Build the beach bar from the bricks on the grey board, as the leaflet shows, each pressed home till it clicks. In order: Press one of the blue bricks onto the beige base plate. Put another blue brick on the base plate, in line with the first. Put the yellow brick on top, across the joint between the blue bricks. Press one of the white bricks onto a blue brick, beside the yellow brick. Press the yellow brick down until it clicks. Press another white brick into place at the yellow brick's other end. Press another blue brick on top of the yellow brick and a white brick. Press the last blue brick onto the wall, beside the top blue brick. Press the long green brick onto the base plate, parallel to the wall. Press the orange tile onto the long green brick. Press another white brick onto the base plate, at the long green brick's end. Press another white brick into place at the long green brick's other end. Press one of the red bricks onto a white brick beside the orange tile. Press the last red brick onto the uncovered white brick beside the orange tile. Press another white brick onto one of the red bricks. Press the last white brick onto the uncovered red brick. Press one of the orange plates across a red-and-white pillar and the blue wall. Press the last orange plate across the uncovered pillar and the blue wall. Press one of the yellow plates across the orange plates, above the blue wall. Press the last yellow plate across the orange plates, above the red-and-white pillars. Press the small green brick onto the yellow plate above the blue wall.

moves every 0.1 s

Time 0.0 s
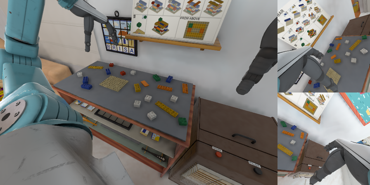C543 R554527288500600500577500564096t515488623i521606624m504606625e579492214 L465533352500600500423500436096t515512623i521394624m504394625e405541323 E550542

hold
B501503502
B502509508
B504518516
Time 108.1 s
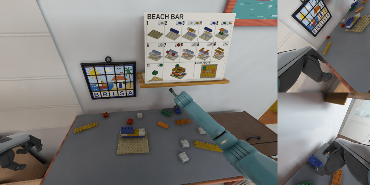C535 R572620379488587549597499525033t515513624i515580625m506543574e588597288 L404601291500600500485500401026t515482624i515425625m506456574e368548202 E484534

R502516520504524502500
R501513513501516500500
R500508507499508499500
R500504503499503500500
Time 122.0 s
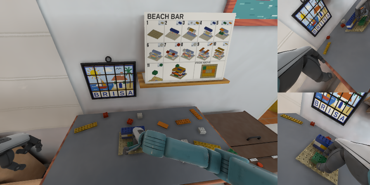C535 R494628317474597498489499599015t515526624i515566625m507544563e579604285 L404601291500600500485500401026t515482624i515425625m506456574e368548202 E484534

hold
R501500501
R502500502
R501501501
hold
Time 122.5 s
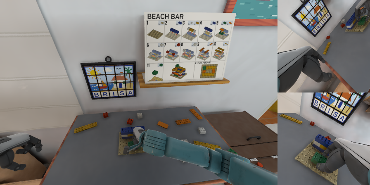C535 R495628318474597498489499599015t515526624i515566625m507544563e580604285 L404601291500600500485500401026t515482624i515425625m506456574e368548202 E484534

R500502500
R500502500
hold
R500501500
hold
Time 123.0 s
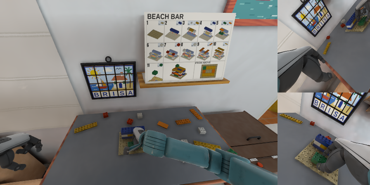C535 R495629318474597498489499599015t515526624i515566625m507544563e580604284 L404601291500600500485500401026t515482624i515425625m506456574e368548202 E484534

hold
R500506500t503528491i505473490m500501500
R499511500t503530489i505471488
R499514500
R498517500
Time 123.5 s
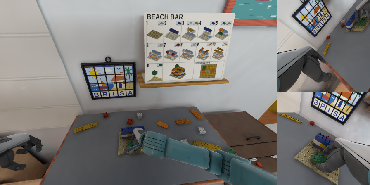C535 R495630319474596499489498599015t517526624i519565625m507545563e580605284 L404601291500600500485500401026t515482624i515425625m506456574e367548202 E484534

R497516499
R498513498
R498507499
R499502499499499499500
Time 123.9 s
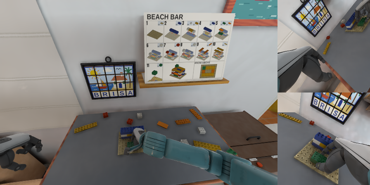C535 R495630319473596499490499599015t518526624i521565625m507545563e580605284 L404601291500600500485500401026t515482624i515425625m506456574e367548202 E484534

R498501499
hold
hold
R500502499
hold
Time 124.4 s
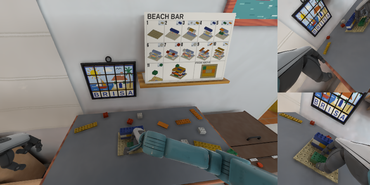C535 R495630318474596498490499599015t518525624i522565625m507545563e580605284 L404601291500600500485500401026t515482624i515425625m506456574e368548202 E484534

Rt500516496i498485495
R500501500t500499500i500499500
R500500500i500501500
Rt500498500i501501500
R500497500t500499500i501501500
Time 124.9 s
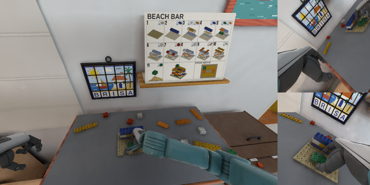C535 R495630318474597498489499599018t518523624i521567626m507545563e580605284 L404601291500600500485500401026t515482624i515425625m506456574e368548202 E484534

R500493500t500498500i501502500
R500486500t500498500i501502500
R500479500
R500474500t499498500i497502500m500499504e495492512
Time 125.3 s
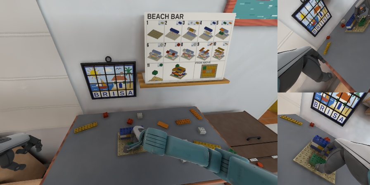C535 R495624318474597498489499599021t518521624i522570626m507545563e579604285 L404601291500600500485500401026t515482624i515425625m506456574e368548202 E484534

R500472500t498499500i495502500m500499506
R500476500i496502500
R500483500t498500500i496502500m499500506
R500491500m499500505
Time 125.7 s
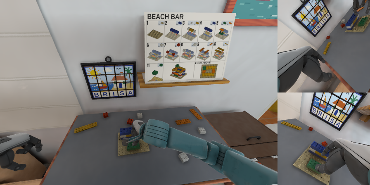C535 R495615318474597498489499599023t516520624i518571626m507544568e576601290 L404601291500600500485500401026t515482624i515425625m506456574e368548202 E484534

R500496500i498501500m500499505
Ri499501500
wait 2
Rt500499500i500502500
Rt499492501i499510501
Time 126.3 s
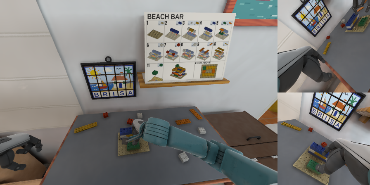C535 R495614318474597498489499599023t515520624i516573626m507543574e576601290 L404601291500600500485500401026t515482624i515425625m506456574e368548202 E484534

Rt499481502i499520501
Rt500474500i500528499
Rt501477498i501520498
Rt501484497i501513497
